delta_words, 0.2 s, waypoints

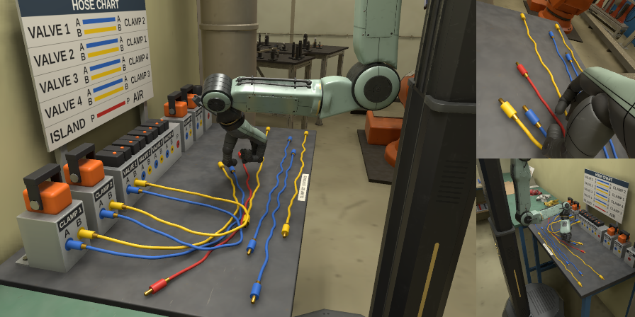R 3 427 961, -16 98 10, 79 7 61, 9, tips 22 37 129, 24 76 131, 8 52 90, -14 49 80. Base. Camera 462, 0 39 92, 100 0 0

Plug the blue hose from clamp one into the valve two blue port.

R left 11 down 16 away 17 tipaway 0 close 1t500500500i500500500m500500500r500500500 B500500500
